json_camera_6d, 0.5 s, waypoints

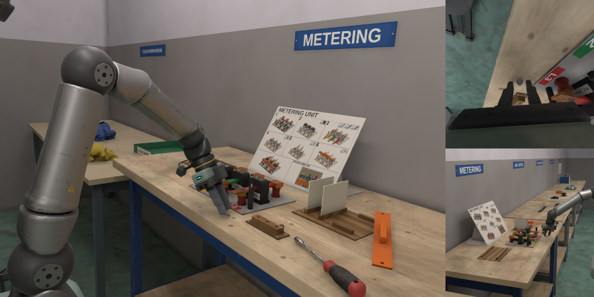R 5 165 969, 42 91 -2, 41 -17 89, 26. Base. Camera 385, 4 -98 -21
{"arm": {"position": [0.005, 0.165, 0.969], "rotation": [-0.807, 0.386, 0.448, 0.414, -0.172, 0.894], "gripper": 0.026}, "base": [0.000, 0.000, 0.000]}

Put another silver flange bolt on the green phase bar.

{"arm": {"position": [0.007, 0.172, 0.970], "rotation": [-0.807, 0.387, 0.446, 0.413, -0.171, 0.895], "gripper": 0.000}, "base": [0.000, 0.000, 0.000]}
